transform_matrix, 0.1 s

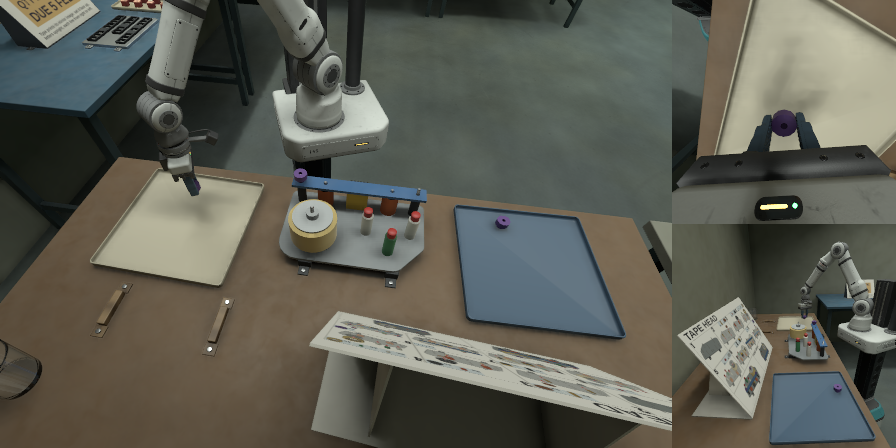R 291 -391 73, 0 -1 -100, 100 7 0, 32. Base. Camera 980 -186 721, -59 16 -79, 24 97 2
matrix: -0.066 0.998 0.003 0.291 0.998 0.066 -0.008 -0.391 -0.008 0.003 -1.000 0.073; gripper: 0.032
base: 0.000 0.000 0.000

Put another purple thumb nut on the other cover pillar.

matrix: -0.083 0.997 -0.005 0.293 0.997 0.083 0.001 -0.385 0.002 -0.005 -1.000 0.124; gripper: 0.000
